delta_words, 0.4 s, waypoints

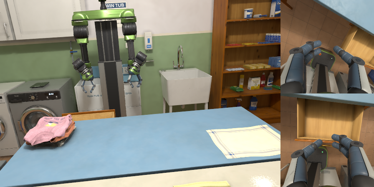R -447 453 1541, 0 93 -38, -97 -10 -24, 24, tips 0 -21 145, 12 20 146, -12 20 146. L -64 426 1530, 2 97 -25, -91 -8 -41, 31, tips 0 25 145, 12 -23 146, -12 -23 147. Base. Camera 1458, -2 31 95, 100 6 0

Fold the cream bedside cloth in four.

R right 26 up 17 near 57 tipaway 8 cw 14 tipright 6 open 1i500500500m500500500 L right 0 close 1t500501500i500500500m500499500 B500500500
